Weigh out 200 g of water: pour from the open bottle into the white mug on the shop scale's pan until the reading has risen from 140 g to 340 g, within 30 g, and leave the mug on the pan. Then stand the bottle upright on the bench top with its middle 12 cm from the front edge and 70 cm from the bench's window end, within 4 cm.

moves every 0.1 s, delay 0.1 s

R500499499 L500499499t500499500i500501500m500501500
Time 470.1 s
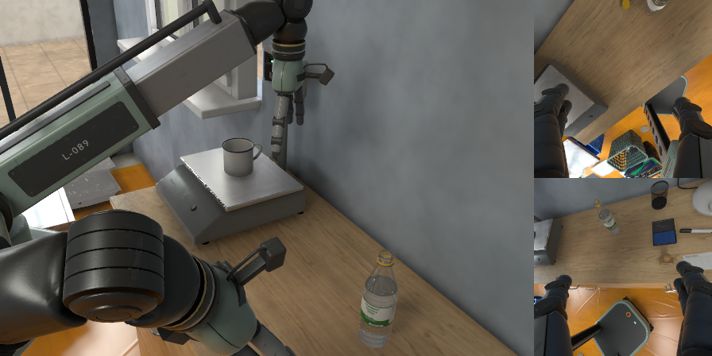C529 R502600349540576552552528419126t500425646i512574647m488574647e455564320 L513601474500600500473500404126t500575645i512426647m488426647e493550464

L500502499500501499500t500488500i500512500m500512500
L501507499499502496500i500512500m500512500
L502517498497504492500t500489500i500511500m500511500
L504528497495507487500t500493500i500504500m500504500
L507537494493509482500i500504500m500504500
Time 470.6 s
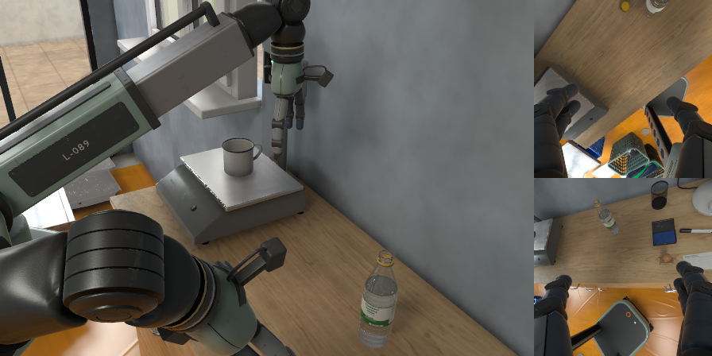C529 R502600349540576552552528419126t500425646i512574647m488574647e455564320 L514604474505600498470500405106t500562646i512439647m488439647e489554464

L509543491492510479500t500502500
L511547487491509477500t500491502i500512501m500512501
L513548483491509476500t500499500i500502500m500502500
R500500500 L516548479491507475500t500487500i500510500m500510500
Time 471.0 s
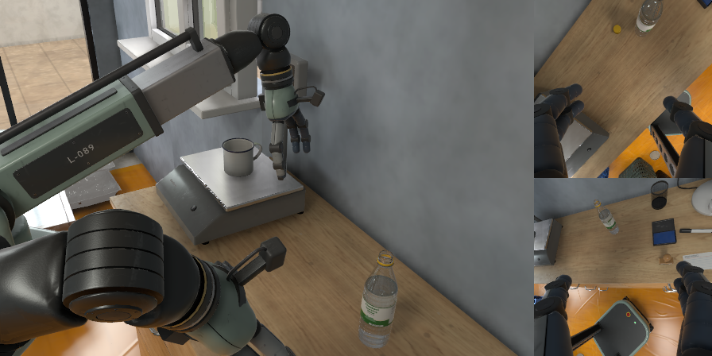C529 R502600349540576552552528419126t500425646i512574647m488574647e455564320 L517618471525596488460499408094t500557647i512446647m488446647e480569466

L518548475490506475500t500503498i500495499m500495499
L519549472489504475500i500495499m500495499
L521549469489503475500
L523550467489500475500
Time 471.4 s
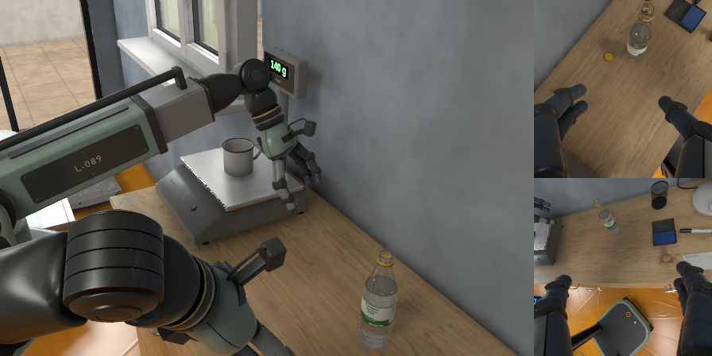C529 R502600349540576552552528419126t500425646i512574647m488574647e455564320 L523633463548584475454500411096t500557646i512444647m488444647e472588464

L525550464489498475500i500499500m500499500
L526549463489495477500
L526547463489493479500
L522539469491492483500
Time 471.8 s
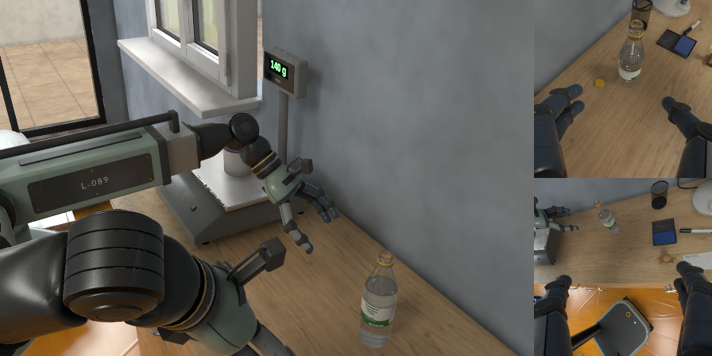C529 R502600349540576552552528419126t500425646i512574647m488574647e455564320 L531648451568566467456501410099t500558645i512442646m488442646e468609458

L517530475494493487500
L511519484497495492500
hold
hold
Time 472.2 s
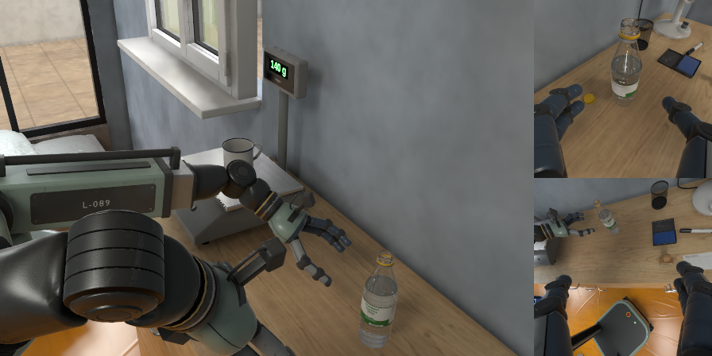C529 R502600349540576552552528419126t500425646i512574647m488574647e455564320 L537657444578554468462500407099t500558645i512442646m488442646e467620452

hold
hold
hold
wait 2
L501498499
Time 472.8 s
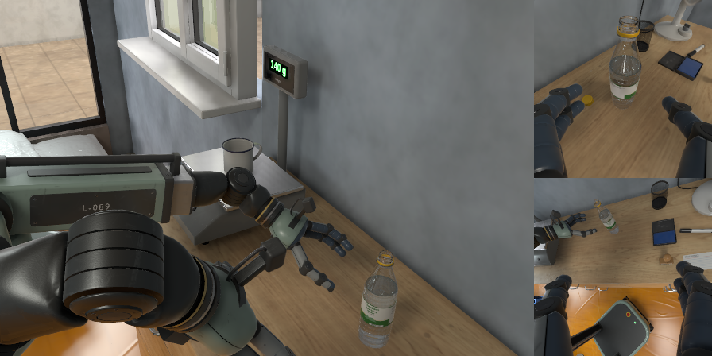C529 R502600349540576552552528419126t500425646i512574647m488574647e455564320 L537658444579553468463500407099t500558645i512442646m488442646e467620452

hold
hold
L500499499
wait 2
L506503497t500494500i500505500m500505500
L513508495
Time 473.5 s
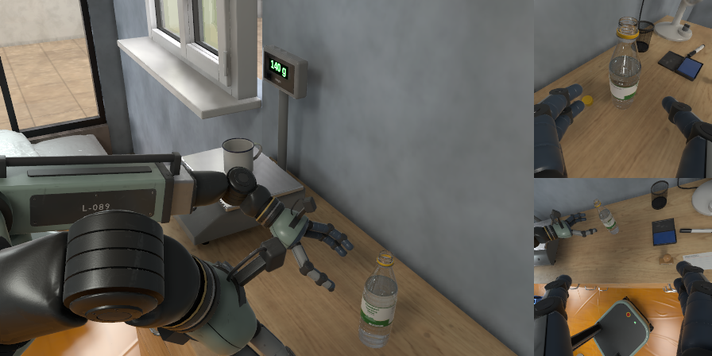C529 R502600349540576552552528419126t500425646i512574647m488574647e455564320 L538658443579553468463500407097t500557645i512443646m488443646e468620452

L523514492i500505500m500505500
L530519489i500505500m500505500
L535523487i500505500m500505500
L536524486t500498500i500505500m500505500
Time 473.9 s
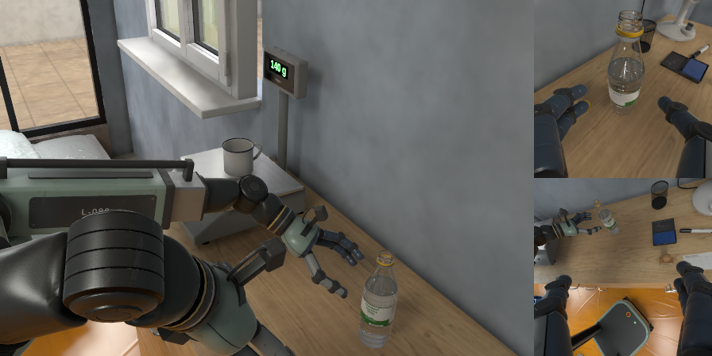C529 R502600349540576552552528419126t500425646i512574647m488574647e455564320 L546663440578553468462500407086t500553645i512450646m488450646e475624450

L533522488t500497500i500505500m500505500
L529518489t500496500i500505500m500505500
L521514492t500496500i500505500m500505500
L515509493t500496500i500505500m500505500
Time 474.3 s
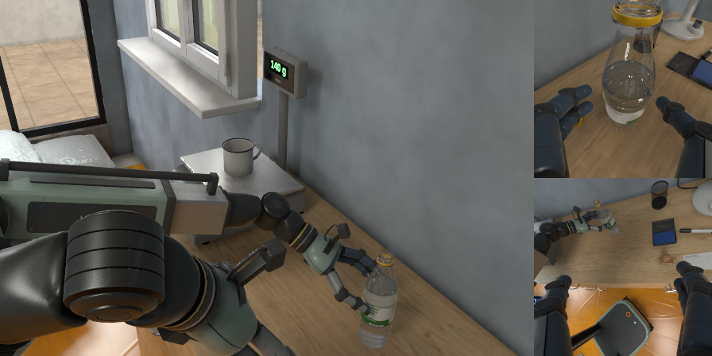C529 R502600349540576552552528419126t500425646i512574647m488574647e455564320 L555669437578553468462500407077t500549645i512455646m488455646e485630448

Lt500497500i500505500m500505500
Lt500497500i500505500m500505500
L501500499t500496500i500505500m500505500
Lt500495500i500505500m500505500
